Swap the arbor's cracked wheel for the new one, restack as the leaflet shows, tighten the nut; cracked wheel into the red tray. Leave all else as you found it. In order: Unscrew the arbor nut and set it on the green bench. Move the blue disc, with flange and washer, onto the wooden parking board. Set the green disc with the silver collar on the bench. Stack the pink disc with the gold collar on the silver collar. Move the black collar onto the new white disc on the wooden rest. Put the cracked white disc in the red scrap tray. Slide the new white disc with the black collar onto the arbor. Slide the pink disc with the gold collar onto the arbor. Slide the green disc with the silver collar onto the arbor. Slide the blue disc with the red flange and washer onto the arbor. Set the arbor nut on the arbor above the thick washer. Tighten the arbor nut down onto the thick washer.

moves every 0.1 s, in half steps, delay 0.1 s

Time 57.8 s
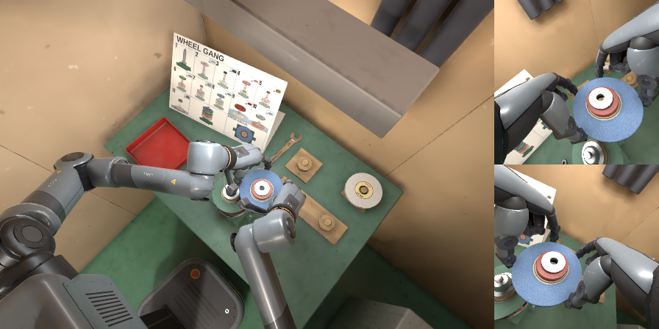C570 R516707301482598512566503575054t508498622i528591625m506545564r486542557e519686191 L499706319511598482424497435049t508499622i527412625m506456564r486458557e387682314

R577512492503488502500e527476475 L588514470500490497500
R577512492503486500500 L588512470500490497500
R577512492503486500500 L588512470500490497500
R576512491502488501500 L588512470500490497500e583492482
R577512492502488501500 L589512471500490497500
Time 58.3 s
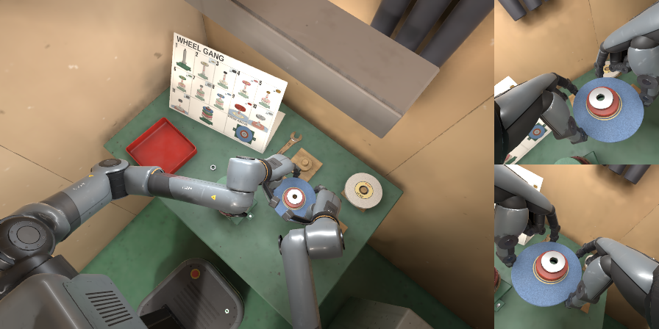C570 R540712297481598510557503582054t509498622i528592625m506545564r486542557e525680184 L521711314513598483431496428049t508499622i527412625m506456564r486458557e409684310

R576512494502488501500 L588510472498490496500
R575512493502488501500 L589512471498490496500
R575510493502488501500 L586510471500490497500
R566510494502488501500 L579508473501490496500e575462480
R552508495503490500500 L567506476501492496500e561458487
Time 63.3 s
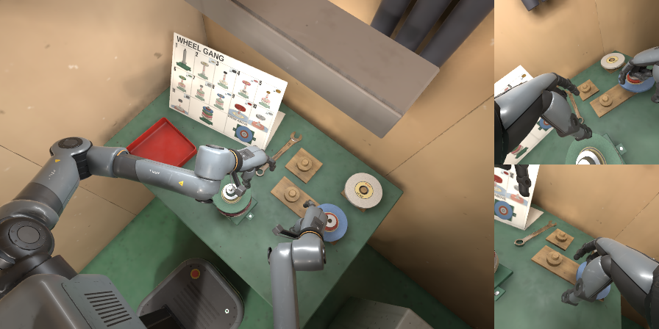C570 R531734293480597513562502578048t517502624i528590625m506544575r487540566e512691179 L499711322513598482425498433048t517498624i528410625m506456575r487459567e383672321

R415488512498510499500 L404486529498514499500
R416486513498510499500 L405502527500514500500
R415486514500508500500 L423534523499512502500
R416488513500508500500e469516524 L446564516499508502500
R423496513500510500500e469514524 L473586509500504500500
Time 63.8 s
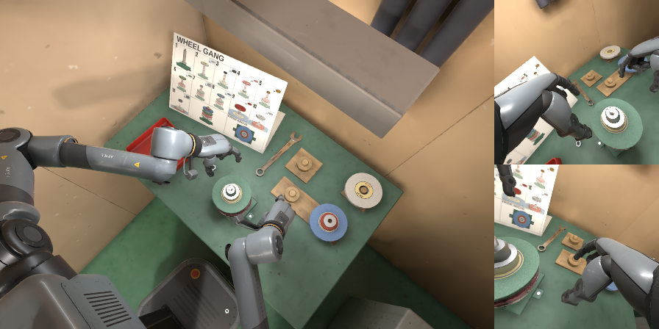C570 R508730297482597514569502572048t517502624i528590625m506544575r487540566e502698183 L474711330511598481418498443048t517498624i528410625m506456575r487459567e358658320

R436508513499508502500 L493592502500502500500
R459524511499504502500 L504578498
R482534506 L504560495
R496526502 L502536494
R498512499 L502514497
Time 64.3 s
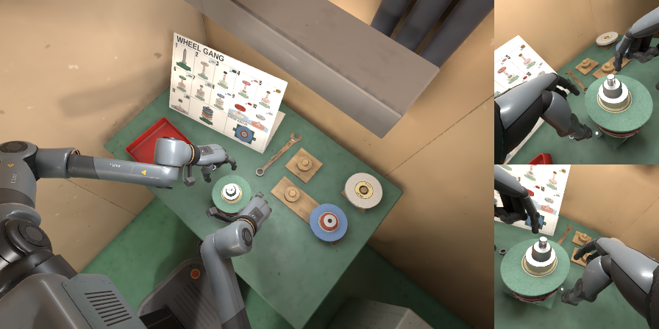C570 R494734300483597515573502568048t517502624i528590625m506544575r487540566e495700187 L471732330510597480416498445048t517498624i528410625m506456575r487459567e358667315

hold
hold
hold
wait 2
L500498497
hold
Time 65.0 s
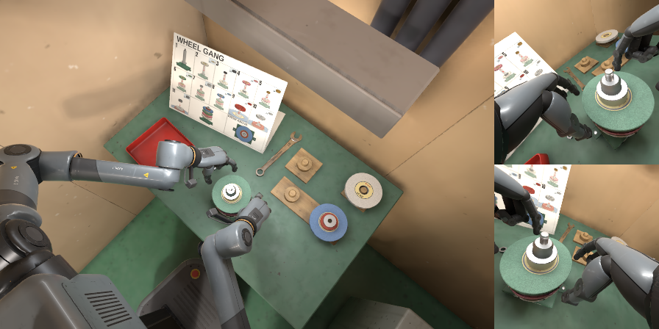C570 R494735300483597515573502568048t517502624i528590625m506544575r487540566e494700187 L471734330510598480417498445048t517498624i528410625m506456575r487459567e358668314

hold
hold
R497498508 L505498491
R492496514 L510498485
R488496516 L514498483
R488498516 L512498484
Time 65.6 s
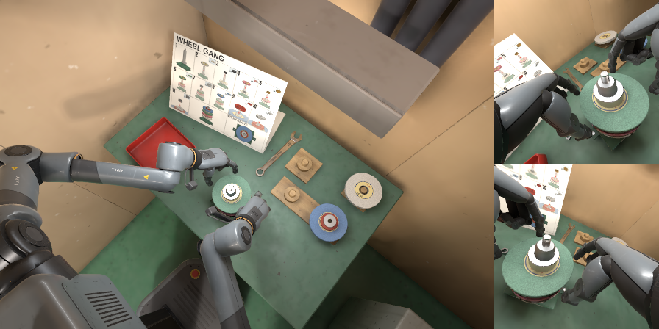C570 R493735302483597515573502568048t517502624i528590625m506544575r487540566e494700189 L472733328510597480417498445048t517498624i528410625m506456575r487459567e358669314

R484498520 L516500480
R481498524t501499500i500497500e509492525 L519500476t500501500
R484494518t504503500i500497500e512492520 L516496480t503496500i499505500m500500499r500500499
R487490510t508509502i499493501m500500499r500500499e506496512 L511492483t508490501i499510500m500500497r500500497
R488486506t511514502i499490500m500500497r500500497 L507488485t511486502i499512501
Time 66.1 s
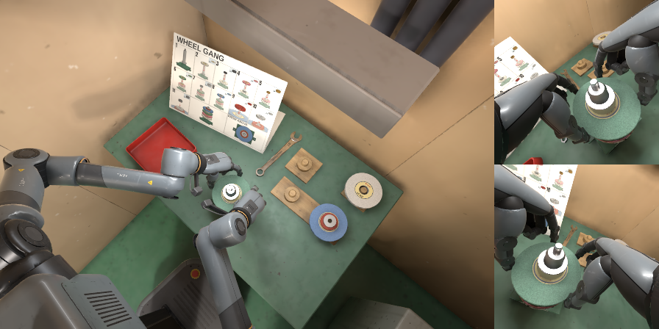C570 R490735305484598514574502568054t510497622i528591625m506544575r487540566e495699193 L475733325510598481417498445053t510502623i528408625m506456575r487459567e361672313

R487484507t511515502i499489500 L505484484t507487502m500500497r500500497
R487486507m500500497r500500497 Lt506487502m500500497r500500497
Rt507514502i499488501m500500497r500500497 Lm500500497r500500497
R488490509m500500497
Rm500500497r500500497 Lm500500497r500500497
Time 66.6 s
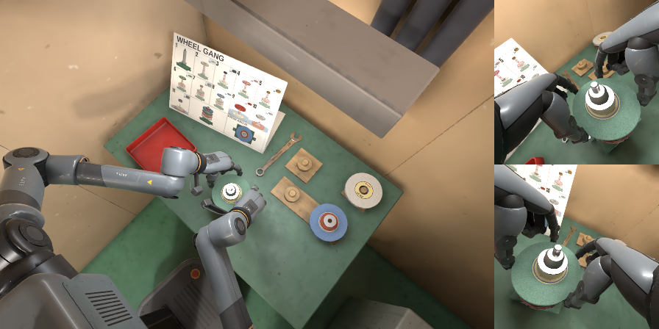C570 R490734305484598514574502568053t510498623i528590625m506544571r487540563e495699193 L475732325509598481417497444052t509500623i528408625m506456570r487459562e361671314

R487486507 L507490485
R488462506t508515502i499489500m500500497r500500497 L507466485e500482513
R488432506 L507436485t508489501i499512500m500500497r500499498
R488412506e510490526 L507414485
R488402506m500500497r500501499e534478534 L507404485
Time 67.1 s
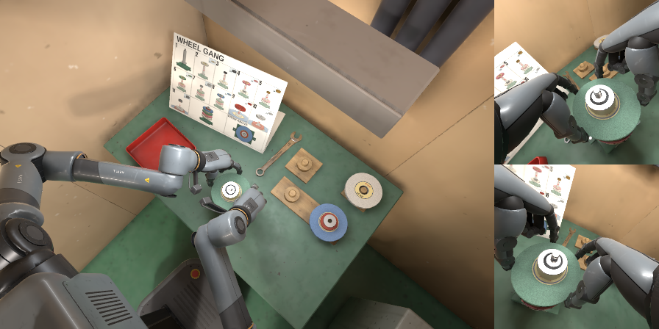C570 R490727305484598514574502567052t509498623i527590625m506544566r487540558e496699195 L475726325510598481417497444052t509501623i528408625m506456567r487459559e360668316

R489398504e536476536 L509400482t508488502m500499498r500499498
R497402498e518482532 L516406477497502498500
R514420483502496501500m500501499r500501499e504496508 L529424459497500498500
R530446465502494501500 L543448442497498498500
R542488454502492501500 L554488431498498499500
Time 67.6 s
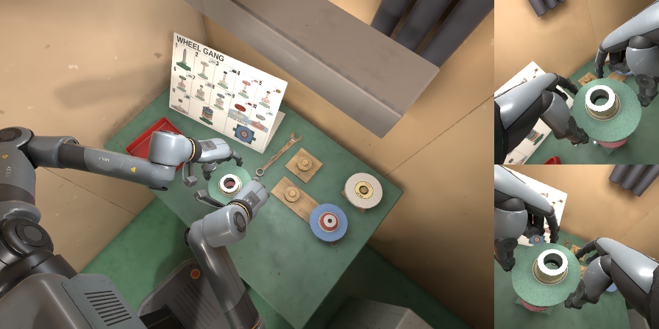C570 R492704303484598514574502568053t509498622i527590625m506544563r487542557e502695199 L477703323510598481418498443053t509502622i528409625m506455564r486458556e361659321

R545524449502492501500 L558524426498498499500
R544544451502492501500 L557544428498498499500
R542550454 L554552431497498498500
R539554454502494501500 L553554432497498498500
R537554456503492502500 L550556433497498498500
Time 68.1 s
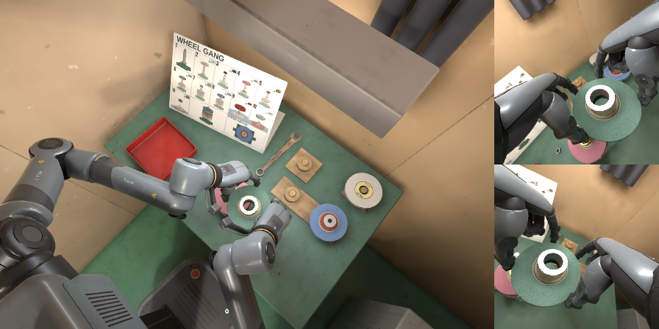C570 R506711289483598513570502571053t509498622i527590625m506545563r487542557e504696181 L490710307511598482420497440053t509502623i528409625m506455564r486458556e376673319

R539554454503492502500 L552554431500498497500
R542554454502494501500 L553554432500496497500e558542469
R540554455502494501500 L553554432e558538469
R540554455502494501500 L552556434497498498500e557536463
R539554454502494501500 L552556434497496498500e556534458
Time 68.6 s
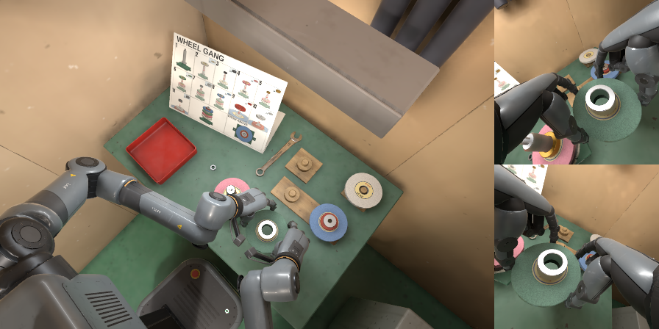C570 R519727275482598512567503575053t509498622i527590625m506545563r487542557e504694162 L502726293511598482423497436053t509502623i528409625m506455564r486458556e390685311

R539554454503494500500 L552554434498496496500e556530458
R539554454504494501500 L554552435498498496500
R540554455503494502500 L554552435500498497500
R539554457502494501500 L552552437498496499500
R535554459502494501500 L550552440497496498500t506487502
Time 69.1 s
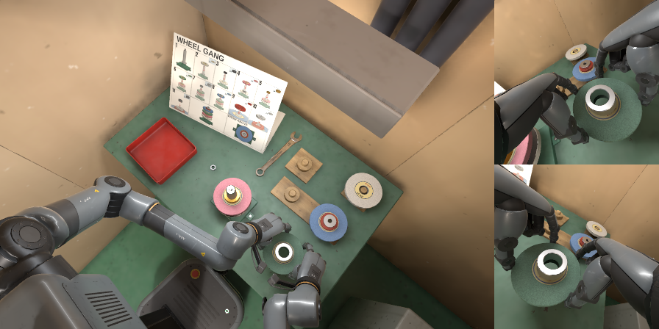C570 R532743261481598511563503578053t509498623i527590625m506545563r487542557e504688149 L515742278512598482426497433053t510502623i528409625m506455564r486458556e404693300

R528554468502494501500t506514502r500501500e508486486 L541552448498498496500
R516554480e505494497 L531552461498498496500
R503554492 L520552475
R497550500t505511501i500491500 L510548487t505490502i500507501
R501528498t502503500i500497500 L496526499t502497501i500502500
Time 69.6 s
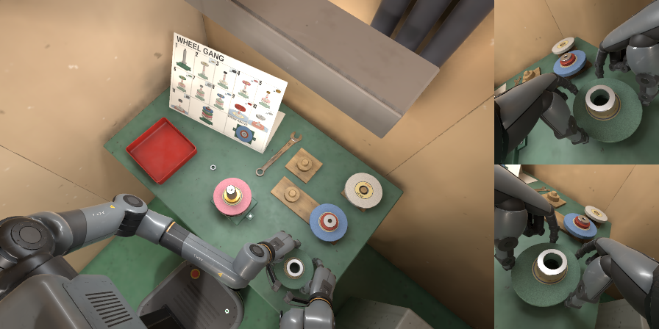C570 R540758252481598510561504579053t509498623i527590625m506545563r486543557e505686146 L523757268512598482428497431053t509502623i528410625m506455564r486458556e414696289

R510506490503498500500t500499500i500501500 L487504507t500501500i500499500e487498513
R517496485t499498500 L482496514i500499500
R518498481t500497500i500504500m500500501r500499501 L479500517
R511500489t503500501i500503500m500499505r500499504 Lt503500500i500497500m500501505r500501504
Rt505501501i500503500m500498507r500497507 L496500505t505499501m500500506r500501505
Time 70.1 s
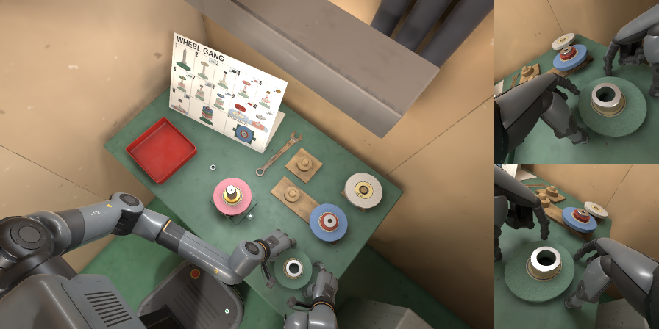C570 R543762249481597511560502580055t510497623i528591625m506545563r486543557e506685146 L519761270514597482428497431055t510503623i528408625m506455564r486458556e410696291

Rt505502501m500498508r500498507 Lt505499501m500500506r500500507
Rt504501500m500500506r500499505 Lt504499501m500500506r500501506
R500498500m500501505r500500503 Lm500501505r500501505
Rr500500502
Rt501500500 Lt501500500m500500502
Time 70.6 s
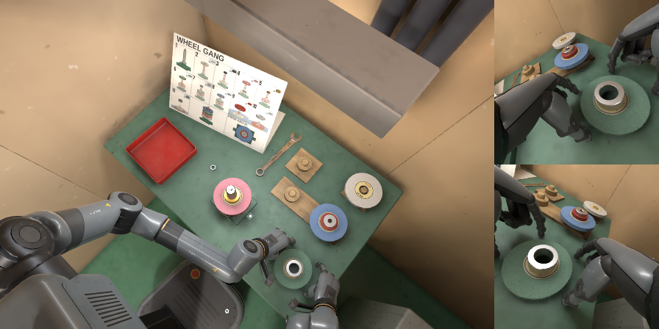C570 R544762248481597511560503580054t516499623i528594625m506543573r487540565e507684146 L519761271514597481428497431054t516502624i528406625m506456573r487459565e410696291

Lr500500501
hold
hold
R499482502 L495470503
R496464505 L489438511
R489448511 L482416519
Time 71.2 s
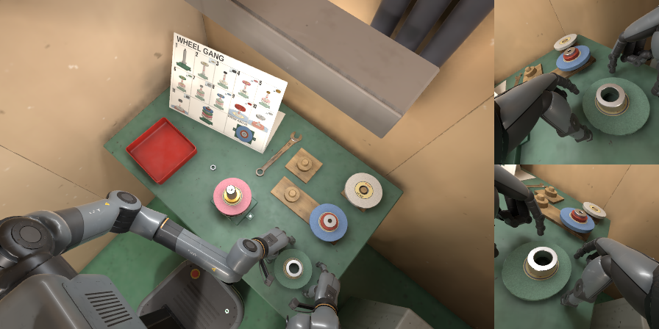C570 R544759249481597511560502580054t517499623i528594625m506544575r487540566e507684145 L518756272514597482428497431054t516502624i528406625m506456575r487460567e409696292

R478442518500502500500t500504500i500498500 L475408526500502500500t500499500i500502500e475482541
R468446531500504500500t500503500i500499500 L467406535500504500500t500497500i499504500e470476548
R459458542500504500500t500507501i499494501m500500499r500500499 L463410544e463476547
R452472548500504500500t500501500i500497500m500500501r500500501 L456420552500504503500t500497500
R449482552500506500500t500504500i500497500m500500499r500501500 L451426558500506503500t500498500i500504500
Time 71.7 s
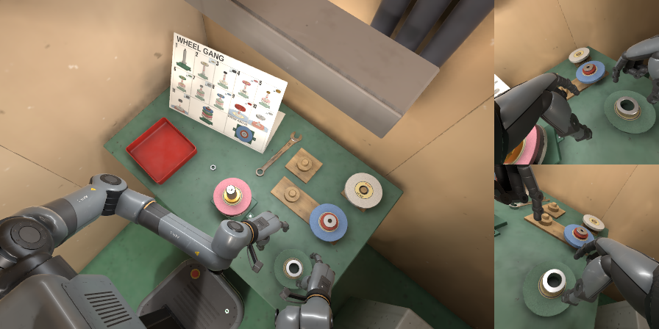C570 R536747256481597512562502578047t517503624i528590626m506544574r487540566e506684145 L510732281514597481427498432049t517499624i528410625m506456575r487460567e401692303

R448484553500506500500t500499499i500502499m500500501r500500501 L446434565499506502500t500500499i500500499
R446486552500504500500t500502500i500499500m500500499 L443444569500506500500t500499500i500502500
R448488553500504500500t500498500i500501500m500500501 L439452574500508500500i500498500e428448543
R448488553500506500500 L438458576500508500500
R449488552500506500500 L438462579499508502500
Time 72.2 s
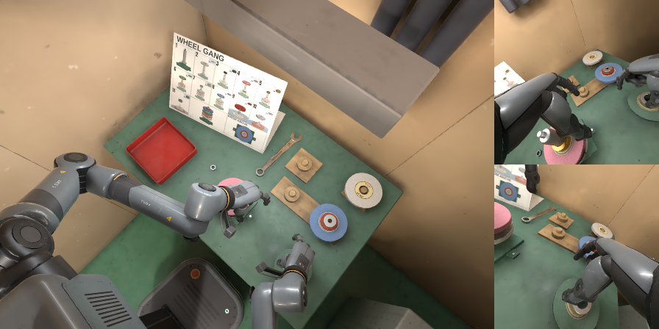C570 R522743271482597513566502575046t517504624i527590625m506544575r487540567e500693156 L495717300513597481422498437047t517497624i527411625m506456575r487460567e384682314

R449486552500504500500e486520547 L437466577499506502500
R448486550500504500500e487518549 L435470579500506500500
R448488550500506500500e482518552 L435480579502508501500
R446488552500506500500 L437502577502508501500
R448486553502504501500 L443528572500506500500
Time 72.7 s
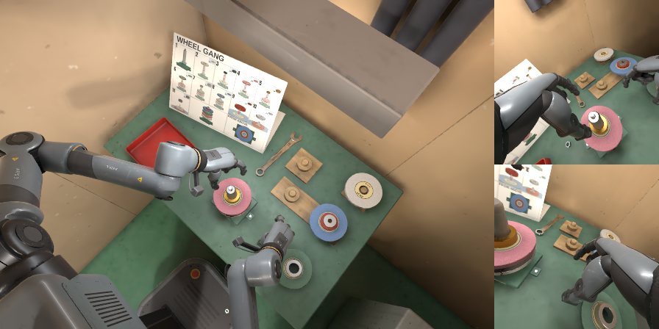C570 R508739285483598514570502571048t517503624i528590625m506544575r487540567e496699169 L478709321511597481418498443047t517497624i527410625m506456575r487460567e363663320

R449488552500504500500 L462562549500504500500
R450490550500504500500 L483590525500502500500
R457502545500504500500 L497602508
R464516536500504500500 L501600498
R478526521 L502584494
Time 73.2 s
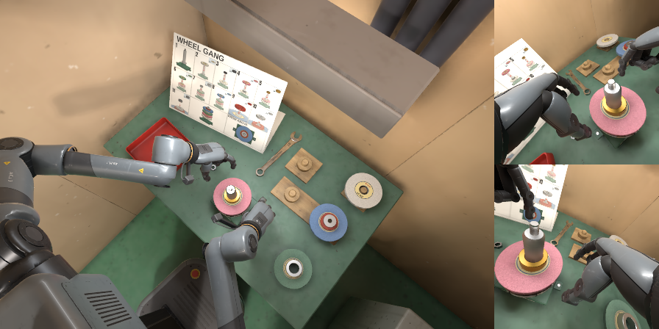C570 R496738298483598514573502569048t517503624i528590625m506544575r487540567e489702184 L471730330510597480416497445047t517497624i527410625m506456575r487460567e357663316

R491528508 L502564494
R499520502 L502536494
R500510500 L502514497
hold
hold
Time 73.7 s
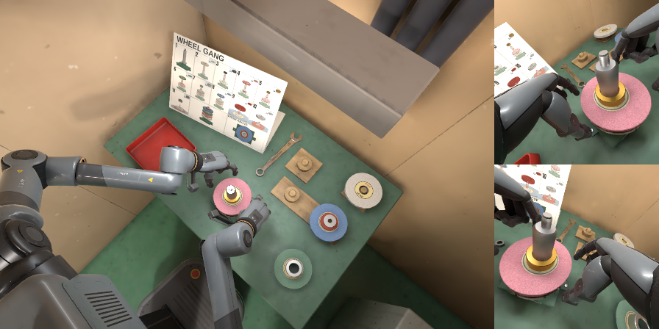C570 R494743300483598515573502568048t517503624i528590625m506544575r487540567e487703187 L471742329510597480417498445047t517497624i527410625m506456575r487460567e359672312

L500500500
hold
Re508498499
R495500506 L504500495
R490500513e513496513 L509502492
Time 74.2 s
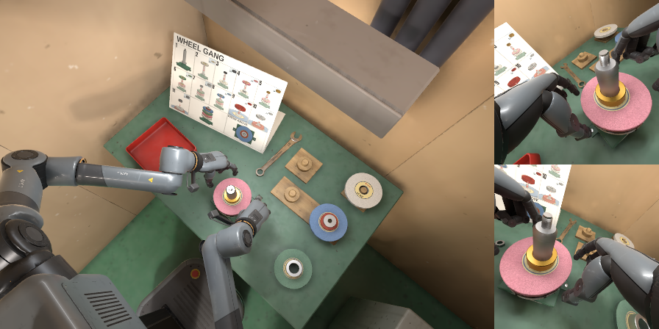C570 R494743301483598515573502568048t517503624i528590625m506544575r487540567e488703187 L471742329511597480417498445047t517497624i527410625m506456575r487460567e359672312

R486500514e516494515 L511502489
R488500516e516492515 L514502486
R482500519e520490520 L516500480
R481498524502500501500t501500500i500498500e523490526 L517498475i500503500
R484494518t505505501m500500499r500500499e515494520 L513496480t503493500i500501500
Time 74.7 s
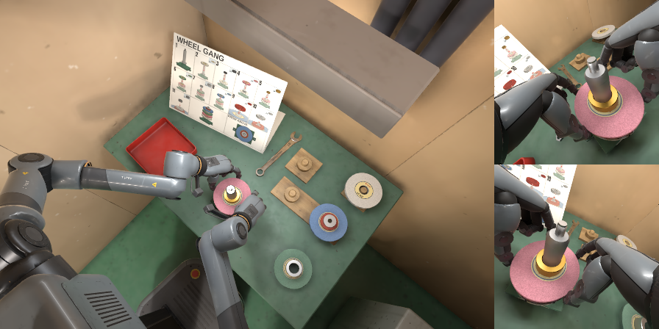C570 R490743305484598514573502568051t512500623i528592625m506544575r487540567e492701191 L475742326510598481417498445050t512499623i528409625m506456575r487460567e362675311

R486488512t509511502i499492501m500500497r500500497 L510492485t506489500i500501500
R488484509t511516502i499489500 L508488486
R488482509m500500497r500500497 L507486485t508498501i500505500
Rt507515501m500500497r500500497 L508488486t507494502i499510501m500500498r500500498
Rm500500497r500500497 Lt508490502i499514501m500500497r500500497
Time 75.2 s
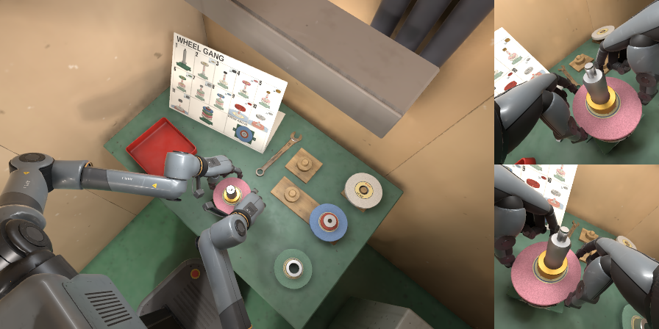C570 R490742305484598514574502568052t510499623i528591625m506544572r487540564e494700193 L475741325510598481417498444049t509498622i528409624m506456575r487460567e362675312

hold
Rm500500497r500500497 Lm500500497r500500497
R488486509 L507492485i499511500m500500497r500500497
R488464509 L507468485
R488436509t509515502m500500497r500501498 L507440485m500500497r500500497e495472519
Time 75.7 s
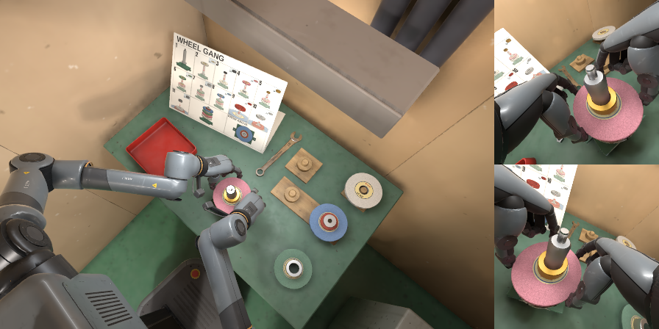C570 R490741305484598514574503568052t509499622i528591625m506544568r487540559e494700193 L475740326510598481417497444049t509499623i527411625m506456570r487459562e362675312

R487414507 L507420485
R487406507 L507412485m500500497r500499497
R488402509t508515502m500501498r500501499e519486530 L507408485
R489400507e525482533 L508406483m500500497r500499498
R494402501e518484529 L512406479
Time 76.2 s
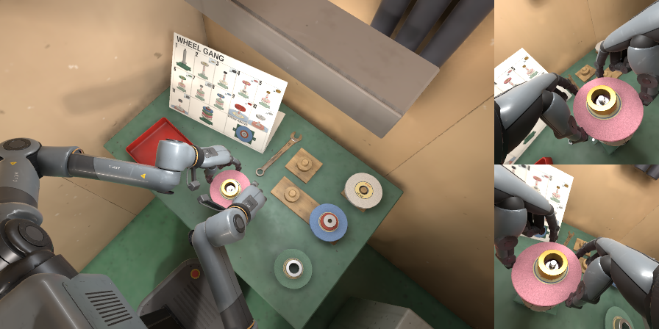C570 R490720306484598514574502567052t508499622i528591625m506545564r487542557e497698196 L475719326510598482417498444049t509499623i527411625m506456566r487459558e360666317

R502410494e514488521 L519414469
R520432475502494501500 L536436452497498500500m500499498r500499499
R538456458502492501500 L552460434496496499500
R551484448503492502500 L565486424497496498500
R555502444503492502500 L567504421498498499500
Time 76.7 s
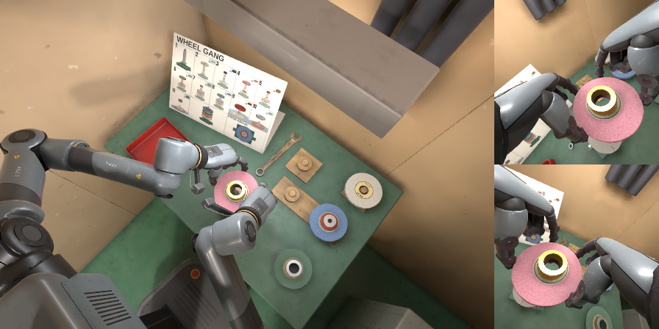C570 R498704298484598513572503569052t508499622i528591625m506545564r487542557e503696195 L482703318511598481419498442050t509500623i527412625m506455563r486457557e365663321

R553510445502492501500 L566512420498498499500
R551512446502492501500 L565514421498496499500
R551512446503492500500 L563514423497496498500e584540487
R551514446503492500500 L563514423497496498500
R552514444502492501500 L563514423498496499500
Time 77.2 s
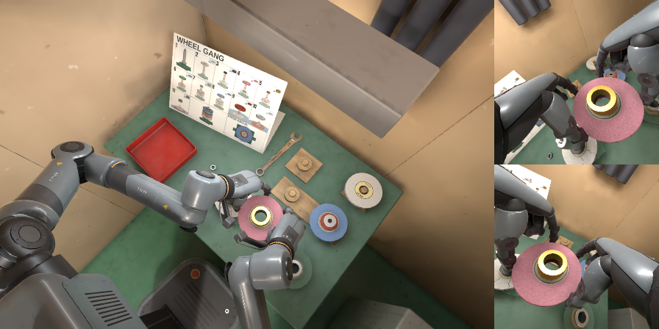C570 R514708281483598512568503573052t508499622i528591625m506545564r487542557e506695175 L498707300512598482422498437050t509500623i527412625m506455563r486457556e385676319

R552512444503492502500e507480429 L565514421498496499500
R552512444503492502500 L563514423497496498500
R551514446503492500500 L562514424497496498500
R551514446503492500500 L562514424498496499500e581514465
R549512447502492501500 L562514424498496499500e580508463
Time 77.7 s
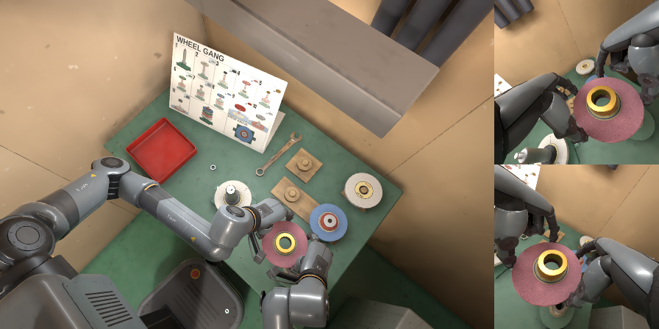C570 R530713265482598511564503577052t508500622i528591625m506545564r487542557e507690156 L514712282512598482426497433050t509500623i527412625m506455563r486457556e405684312

R546510452502492501500 L557512431497496498500
R535510462 L549510442
R517504478 L531504461497498498500
R501498496 L515498478
hold
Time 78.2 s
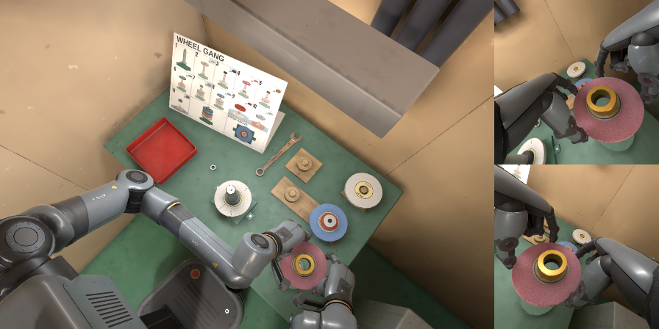C570 R542716253481598510561504579052t508500623i528591625m506545564r487542557e507684145 L524716270513598482428497430050t509500623i527412625m506455563r486457556e420686303

L505494491498502499500
hold
R491496505
R489500504 L507500488
R488520503503498502500 L503518487
